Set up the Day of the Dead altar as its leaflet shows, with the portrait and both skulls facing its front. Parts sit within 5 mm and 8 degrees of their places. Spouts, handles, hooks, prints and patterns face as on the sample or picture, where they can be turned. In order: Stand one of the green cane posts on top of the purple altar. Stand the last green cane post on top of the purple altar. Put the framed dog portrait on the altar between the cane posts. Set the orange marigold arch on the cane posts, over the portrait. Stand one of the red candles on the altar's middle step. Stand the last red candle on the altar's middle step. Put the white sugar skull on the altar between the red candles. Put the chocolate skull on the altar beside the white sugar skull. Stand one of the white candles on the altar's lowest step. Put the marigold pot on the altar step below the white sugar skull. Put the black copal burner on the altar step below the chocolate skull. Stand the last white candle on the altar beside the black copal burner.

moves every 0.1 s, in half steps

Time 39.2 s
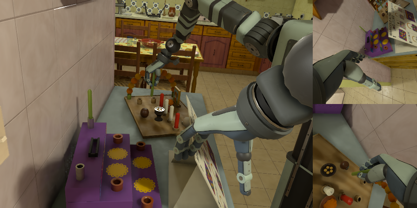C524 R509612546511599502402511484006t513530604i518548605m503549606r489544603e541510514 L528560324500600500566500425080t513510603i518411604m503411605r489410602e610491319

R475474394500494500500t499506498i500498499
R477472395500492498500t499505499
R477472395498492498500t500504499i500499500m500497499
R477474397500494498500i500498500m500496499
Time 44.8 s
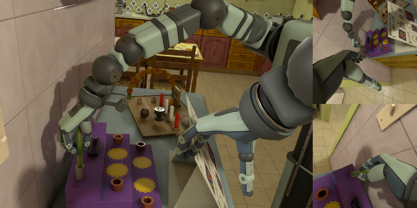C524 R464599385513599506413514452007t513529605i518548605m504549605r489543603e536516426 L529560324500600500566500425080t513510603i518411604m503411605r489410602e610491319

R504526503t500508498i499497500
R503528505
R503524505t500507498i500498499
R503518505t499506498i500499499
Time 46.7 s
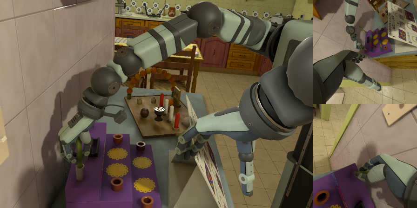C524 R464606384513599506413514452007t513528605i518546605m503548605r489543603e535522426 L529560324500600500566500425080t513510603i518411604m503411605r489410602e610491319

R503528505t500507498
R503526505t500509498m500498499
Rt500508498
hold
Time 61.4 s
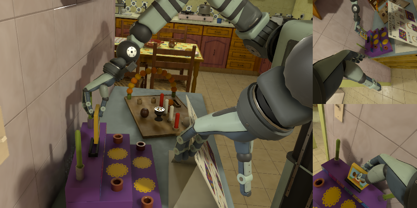C524 R467591418510591459403500477006t513527605i517546606m504546605r490544602e533496456 L528560324500600500566500425080t513510603i518411604m503411605r489410602e610491319

hold
R502498502
hold
Rm500498499r501498499
R498502502498498500500
R492508501496498499500
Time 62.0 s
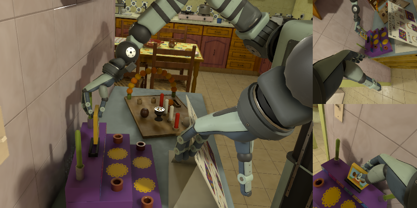C524 R466591418510590458403500476006t513527605i517546606m504546605r490544602e533496457 L528560324500600500566500425080t513510603i518411604m503411605r489410602e610491319

R490512500496500499500
R494516501
R498520500498500500500r500499499
R502518500
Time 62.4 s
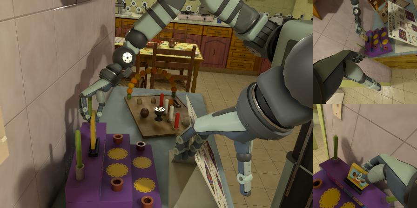C524 R465596418511590457403500476006t512527605i517546606m504546605r490545602e530501457 L528560324500600500566500425080t513510603i518411604m503411605r489410602e610491319

R504520501
R502520500
R502520502
R500516502
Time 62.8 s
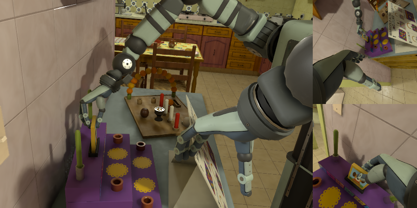C524 R465600418511590457403500476006t512527605i517546606m504546605r490545601e528504457 L528560324500600500566500425080t513510603i518411604m503411605r489410602e610491319

R502510502
hold
hold
Rr500499500
hold
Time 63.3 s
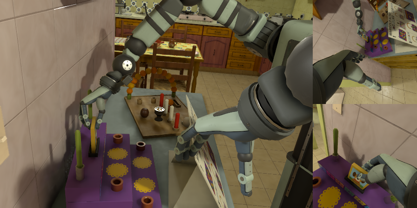C524 R465601418510589457403500477006t512527605i517546606m504546605r490545602e528505457 L528560324500600500566500425080t513510603i518411604m503411605r489410602e610491319

Rt500509497i500492497m500499499r500499500
R502500502t499500500i500499500m500499500r500500499
Rt500499500i500501500m500501500r500501500
R502498502
R504496503t500500499i500501500m500502500r500502500
Rt500499500i500501500m500502500r500502500
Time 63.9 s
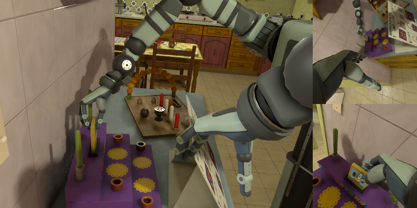C524 R465600418511590457403500476010t512525605i517548606m504547605r490546601e528504457 L528560324500600500566500425080t513510603i518411604m503411605r489410602e610491319

R502488500t500496499i499505499m500505500r500506500
R502472500t500493500i500510499m500509500r500508500
R504456503t500491500i500512499m500512500r500513501
R505442507t500490500i501512500m500512500
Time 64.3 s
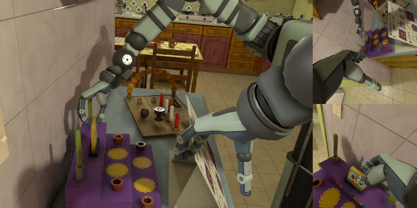C524 R465595418511590457403500476024t512519605i517556605m504556605r490554602e530501458 L528560324500600500566500425080t513510603i518411604m503411605r489410602e610491319

R516446527502506502500t500490500i501511500m500512500r500513501
R531462556503516505500t500489500i501511500m500512500r500513500
R543476580505522507500t500490500i500511500m500511500r500513500
R549486595507526509500t500494500
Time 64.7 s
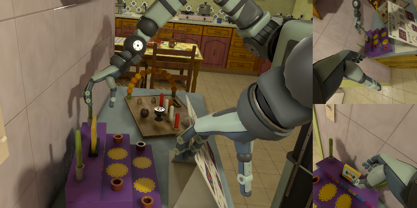C524 R470586429503591458401497487050t512507605i518570605m504570605r490570602e537489462 L528560324500600500566500425080t513510603i518411604m503411605r489410602e610491319

R548494599507526509500i500504500e527466519
R546500601507528509500
R544502599509528510500
R544502599509528508500
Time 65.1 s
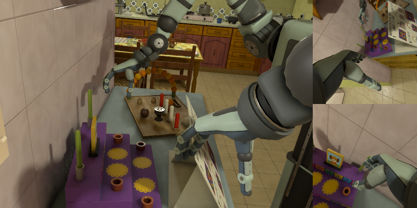C524 R480586451488593464401490508057t512504605i518574605m504574605r490574602e543482467 L528560324500600500566500425080t513510603i518411604m503411605r489410602e610491319

R544502603509528508500
R542504602509528508500
R540504602509528508500
R538506602509528506500
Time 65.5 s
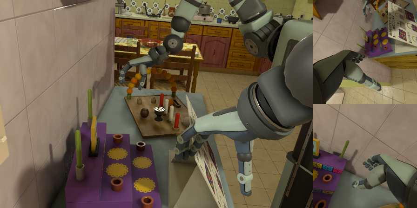C524 R488586474475594475406483528057t512504605i518574605m504574605r490574602e546480475 L528560324500600500566500425080t513510603i518411604m503411605r489410602e610491319

R536508601511528506500
R533508603511528506500
R531508603510528504500
R531508605512528504500
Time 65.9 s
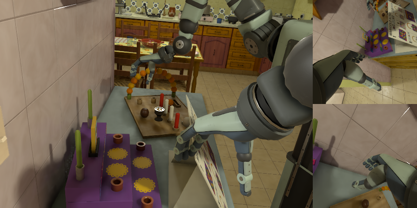C524 R495588497468594488415477546057t512504605i518574605m504574605r490574602e546482484 L528560324500600500566500425080t513510603i518411604m503411605r489410602e610491319

R529508604512528504500
R527510602512528504500
R525510604512528504500
R523510603512528502500
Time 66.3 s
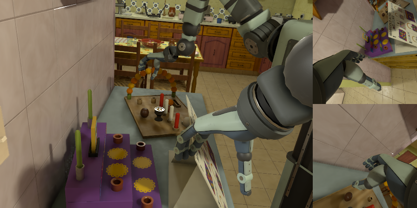C524 R501590521464593504427469561057t512504605i518574605m504574605r490574602e544486490 L528560324500600500566500425080t513510603i518411604m503411605r489410602e610491319

R523512603512530500500
R521512603512530500500
R519510605512528502500
R517512604512528500500
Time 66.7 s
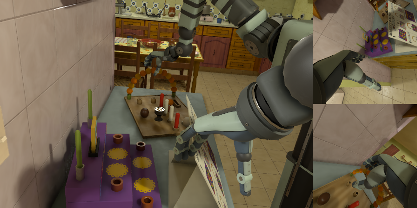C524 R505593545467592520442463573057t512504605i518574605m504574605r490574602e540492494 L528560324500600500566500425080t513510603i518411604m503411605r489410602e610491319

R515514606512528500500
R515516606512530500500
R511516603512528498500
R509516603513528496500
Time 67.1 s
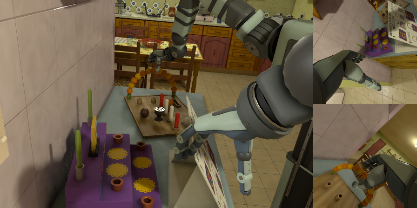C524 R508597569473590535458456580057t512504605i518574605m504574605r490574602e538502502 L528560324500600500566500425080t513510603i518411604m503411605r489410602e610491319

R507520601511528496500
R506524594511526498500
R505524576509520497500
R504522551506514499500
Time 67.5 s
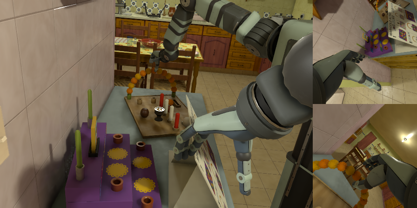C524 R509602590484587546472451583057t512504605i518574605m504574605r490574602e538514512 L528560324500600500566500425080t513510603i518411604m503411605r489410602e610491319

R504514527504508501500
hold
R502498498500500500500
hold
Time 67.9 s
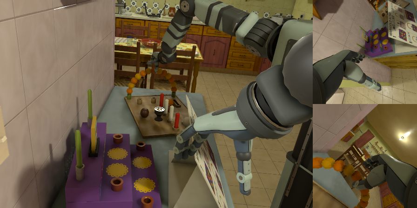C524 R510604594485587548475450583057t512504605i518574605m504574605r490574602e539518514 L528560324500600500566500425080t513510603i518411604m503411605r489410602e610491319

R502498498
hold
hold
R505496497
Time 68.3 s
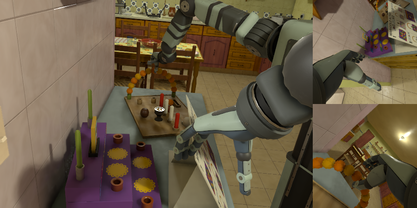C524 R509604594485587548475450583057t512504605i518574605m504574605r490574602e539518514 L528560324500600500566500425080t513510603i518411604m503411605r489410602e610491319

hold
hold
hold
hold
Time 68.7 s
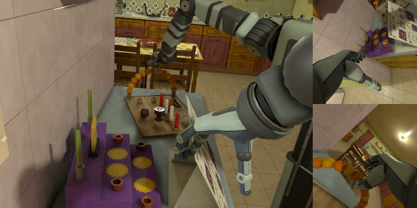C524 R510604593485587548475450583057t512504605i518574605m504574605r490574602e538518514 L528560324500600500566500425080t513510603i518411604m503411605r489410602e610491319

R505508505t500503500i500496500m500497500r500497500
R508516512500500498500t500505500i500495500m500495500r500496500e508518515
R506522515i500495500r500495500
R501526516t500504500i500496500m500496500r500496500
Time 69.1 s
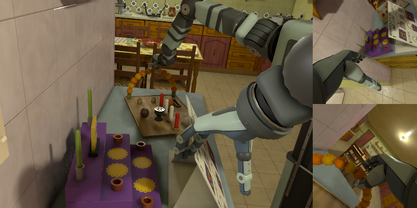C524 R510608596486587548475450583048t512508605i518569605m504569605r490570602e540521517 L528560324500600500566500425080t513510603i518411604m503411605r489410602e610491319

R500522514i500498500m500499500
R501516508t501508500i500495500m500498500
R502506502t500502500i500499500
R502500500t500504500i500497500m500498500
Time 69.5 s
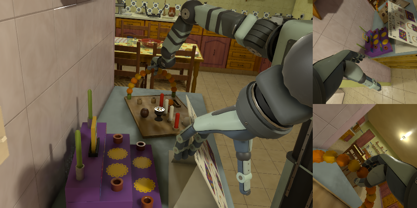C524 R510612598486587548474450583041t513513605i518566605m504567605r490568602e541525519 L528560324500600500566500425080t513510603i518411604m503411605r489410602e610491319

Rt500498500i500502500m499500500
hold
Rt500501500i500498500m500498500r500498500
Rt500505500i500495500m500495500r500495500
hold
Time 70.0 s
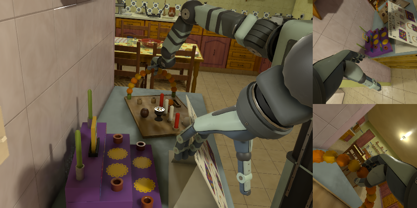C524 R510612598486587548474450583036t513515605i518563605m503564605r490565602e541526519 L528560324500600500566500425080t513510603i518411604m503411605r489410602e610491319

Rt500505500i500495500m500495500r499495500
Rt500505500i500495500m500495500r499495500
Ri500495500m500495500r500494500
Rt500505500i500495500m500495500r500494500
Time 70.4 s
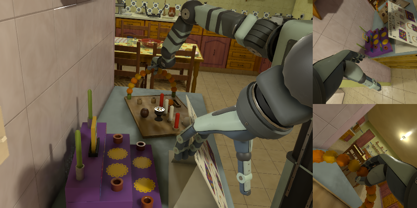C524 R510612598486587548474450583027t513519605i518559606m503559605r489559602e541526519 L528560324500600500566500425080t513510603i518411604m503411605r489410602e610491319

Rt500499500i500500499m500495500r500494500
Rt500504499i500497499m500499499r500495500
Rt501513497i500493499m500498499
Rt502520494i500490498m500497498r500497499
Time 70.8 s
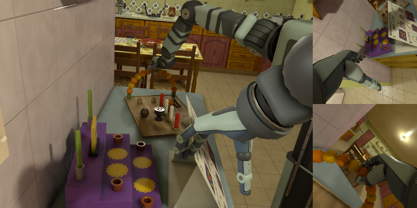C524 R510612598486587548474450583025t513520605i518557605m503557605r489555603e541526519 L528560324500600500566500425080t513510603i518411604m503411605r489410602e610491319

Rr500496499
Rt502520494i499490497m501495498
Rt502520494i499489497m501494498
Rr501495498
R502496498
Rt502521494
hold
Rr500497499
hold
R502494498
hold
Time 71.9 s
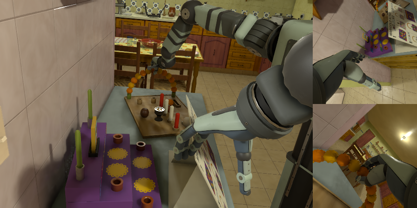C524 R510612598486587548474450583023t513521604i518556605m503557605r489555602e541525519 L528560324500600500566500425080t513510603i518411604m503411605r489410602e610491319

hold
hold
R502482498
R502464498
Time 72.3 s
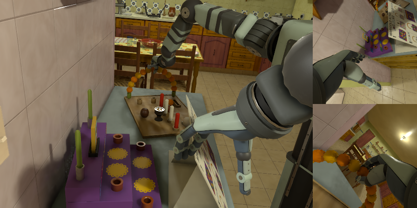C524 R510609598486587548474450583023t513521604i518556605m503557605r489555602e540524518 L528560324500600500566500425080t513510603i518411604m503411605r489410602e610491319

R503450496
R504442488
R502442464502494500500
R502444438502486500500
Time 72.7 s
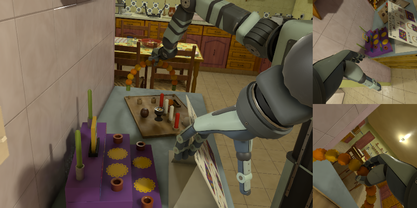C524 R509598592484587548471450582023t514521604i518556605m503557605r489554602e539514512 L528560324500600500566500425080t513510603i518411604m503411605r489410602e610491319

R500446417500482500500
R498450406500480500500
R496452404500480500500
R496456404500480500500
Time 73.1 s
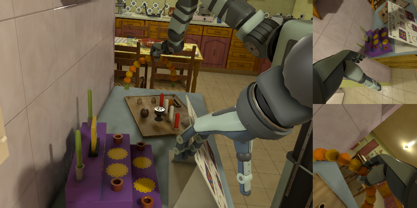C524 R508587572477587545460450577023t514521604i518556605m503557605r489554602e538499500 L528560324500600500566500425080t513510603i518411604m503411605r489410602e610491319

R494458406500480500500
R492460405500478500500
R492460403500478500500
R492460403500480500500
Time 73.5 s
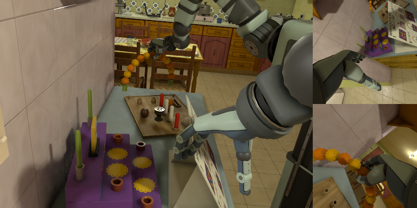C524 R505579550470586541448450569023t514521604i518556605m503557605r489554602e541488487 L528560324500600500566500425080t513510603i518411604m503411605r489410602e610491319

R490460405500480500500
R488460405500478500500
R486462404500478500500
R483464406500480500500
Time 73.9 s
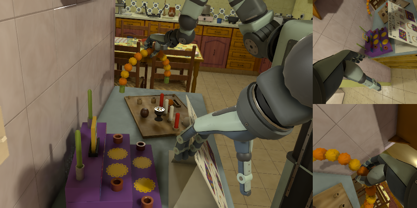C524 R501571528464586535437450560023t514521604i518556605m503557605r489554602e547479473 L528560324500600500566500425080t513510603i518411604m503411605r489410602e610491319

R483464406500480500500
R482464404500478500500
R481464406500478500500t500520494
R479464407500478500500
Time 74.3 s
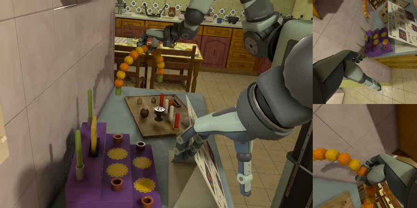C524 R496563507459586529428450548023t514521604i518556605m503557605r489554602e556474458 L528560324500600500566500425080t513510603i518411604m503411605r489410602e610491319

R477464407500478500500
R477466407500480500500
R475466407500480500500
R473466408498478500500
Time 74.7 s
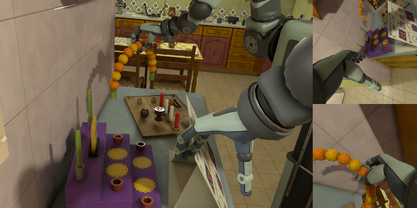C524 R490556485455587522421450536023t514521604i518556605m503557605r489554602e567471446 L528560324500600500566500425080t513510603i518411604m503411605r489410602e610491319

R471466408498478500500
R471466410500478500500
R469468410500478500500e522496491
R467468409500478500500e510492514
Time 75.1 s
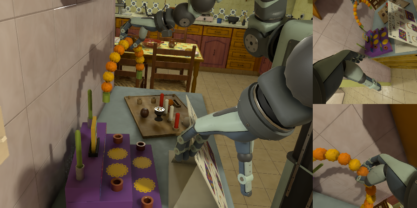C524 R482549464453587514416451522023t514521604i518556605m503557605r489554602e575470442 L528560324500600500566500425080t513510603i518411604m503411605r489410602e610491319

R466470411500478500500e502494512
R465470409500478500500t499520494e498502500
R465472409500478500500e489502504
R464472411498478500500e477502514
